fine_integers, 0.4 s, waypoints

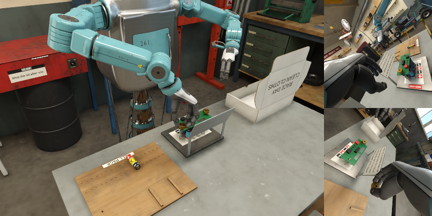R 523 -170 1062, 12 -20 -97, 32 93 -15, 17, tips 16 31 124, 24 62 125, 6 65 125. L 415 164 1084, 24 -31 -92, -56 73 -39, 30, tips 15 -24 124, 24 -69 125, 6 -69 125. Base. Camera 994 -622 1557, -66 51 -55, 61 79 0
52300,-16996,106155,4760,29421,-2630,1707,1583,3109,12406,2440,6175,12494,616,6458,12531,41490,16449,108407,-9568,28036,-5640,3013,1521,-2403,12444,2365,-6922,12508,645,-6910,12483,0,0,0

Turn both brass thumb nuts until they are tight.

49303,-14304,108521,-3050,28865,-3368,298,1583,4309,12106,2341,5775,12394,616,5658,12231,41557,16022,108194,-9908,28106,-5455,3004,1535,-2438,12386,2355,-6926,12504,647,-6929,12490,-8,-21,0
